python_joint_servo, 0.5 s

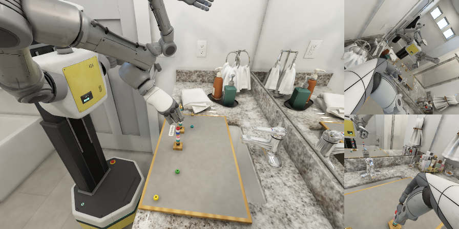R joints 124 57 -113 118 -111 65 -39, 599 -123 160, 29 31 -91, 76 -65 3, 0, tips 18 40 122, 19 61 124, 6 47 73, -10 45 65. L joints 74 57 -2 119 68 -99 136, 609 230 551, 50 -85 -19, -77 -53 35, 104, tips 9 10 133, 25 -112 135, 7 -113 135, -11 -113 131. Torso joints 677. Base. Camera 716 -609 512, -23 80 -55, 97 26 -2
right.servo_j([2.163, 0.990, -1.965, 2.058, -1.944, 1.130, -0.682])
right.gripper.move(0.000)
right.move_thumb(0.018, 0.040, 0.122)
right.move_index(0.019, 0.061, 0.124)
right.move_middle(0.006, 0.047, 0.073)
right.move_ring(-0.010, 0.045, 0.065)
left.servo_j([1.293, 0.993, -0.040, 2.069, 1.183, -1.729, 2.380])
left.gripper.move(0.104)
left.move_thumb(0.009, 0.010, 0.133)
left.move_index(0.025, -0.112, 0.135)
left.move_middle(0.007, -0.113, 0.135)
left.move_ring(-0.011, -0.113, 0.131)
torso.move(0.677)
base.move(0.000, 0.000, 0.000)

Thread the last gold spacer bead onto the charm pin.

right.servo_j([2.138, 0.970, -1.965, 2.054, -1.973, 1.130, -0.654])
right.move_thumb(0.018, 0.044, 0.121)
right.move_index(0.019, 0.057, 0.123)
right.move_middle(0.006, 0.047, 0.074)
right.move_ring(-0.010, 0.044, 0.065)
